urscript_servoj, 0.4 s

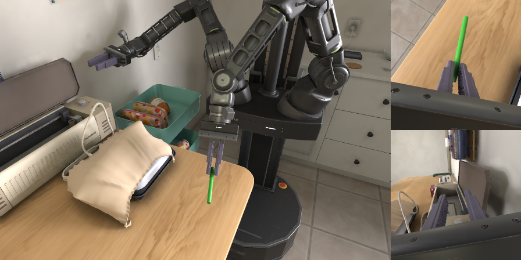R joints -21 -49 -91 116 57 45 35, 305 -634 249, 99 -12 -3, -12 -98 17, 33. L joints -65 42 -27 115 131 -29 102, 498 -50 87, 52 10 -85, 31 -95 8, 11. Torso joints 528. Camera 1019 138 620, -74 -35 -57, -43 91 0
servoj([-0.3666, -0.8634, -1.5847, 2.0255, 0.9904, 0.7854, 0.6040]) # right
rq_move(178) # right
servoj([-1.1352, 0.7280, -0.4733, 2.0023, 2.2884, -0.5127, 1.7866]) # left
rq_move(229) # left
set_torso([0.528])

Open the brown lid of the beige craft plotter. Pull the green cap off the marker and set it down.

servoj([-0.3740, -0.8148, -1.5789, 2.0177, 0.8149, 0.9368, 0.5439]) # right
servoj([-1.1160, 0.6990, -0.4984, 2.0219, 2.1713, -0.3027, 1.6294]) # left
rq_move(255) # left
